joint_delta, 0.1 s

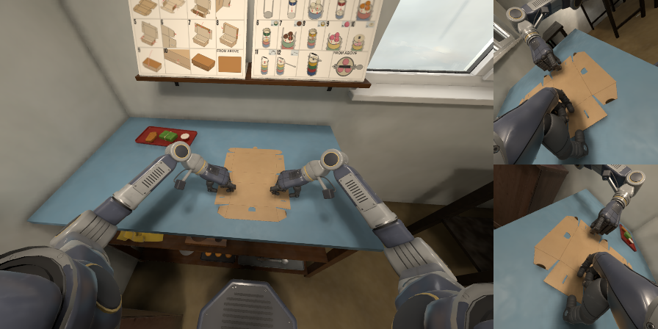R joints 46 49 -70 83 83 -81 -63, 469 -115 1, 0 7 -100, 0 100 7, 23, tips 17 20 108, 17 72 108, 6 43 74, -10 40 66, -22 39 60. L joints 49 55 -77 83 90 -77 -65, 469 130 2, 0 -7 -100, 0 100 -7, 22, tips 17 -21 107, 17 -72 108, 6 -43 74, -10 -40 66, -21 -39 59. Torso joints 514. Base. Head 4 48. Camera 113 6 574, 67 5 -74, 7 -100 0

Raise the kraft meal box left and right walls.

R493509515511515492517497t499504498i500499499m500500499r500500499l500500500 L495507515511512493515498t499497499i500501499m500500500r500500500l500500500 B500500500
